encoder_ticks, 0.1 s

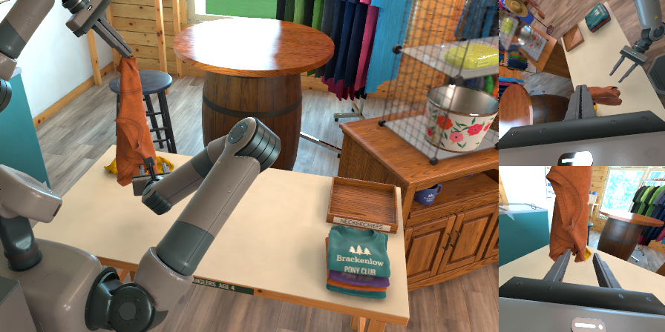R joints 140 28 -136 144 10 -60 -49, 587 -43 235, 85 46 -26, 48 -88 0, 56. L joints 136 11 -83 37 -56 99 -61, 650 34 587, 30 -53 -80, -89 14 -43, 3. Torso joints 527. Base. Camera -510 -613 1045, 81 19 -55, 24 -97 2
3637,2363,502,3686,2166,1365,1486,56,3594,2174,1108,2473,1412,3171,1353,3,527,0,0,2048

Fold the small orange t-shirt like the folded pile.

3613,2305,566,3687,2264,1257,1484,56,3595,2174,1108,2475,1411,3170,1353,1,527,0,0,2048
